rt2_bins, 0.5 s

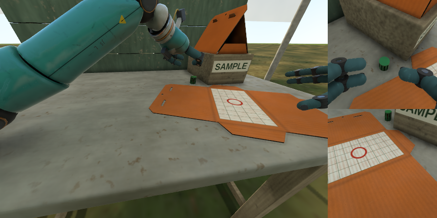R 449 -312 866, 55 65 -52, 78 -63 4, 126, tips 0 -101 126, 12 102 129, -12 102 129. L 608 -86 904, 61 -56 -56, -68 -73 -1, 41, tips 0 30 130, 12 -28 130, -12 -28 130. Base. Head 0 32. Camera 190 0 968, 85 0 -52, 0 -100 0

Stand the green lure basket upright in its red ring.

0 128 128 122 126 128 128 0 128 128 128 128 128 128 128 128 128 136 117 108 128 128 128 171 128 128 128 128 128 128 128 128 128 128 128 128 128 128
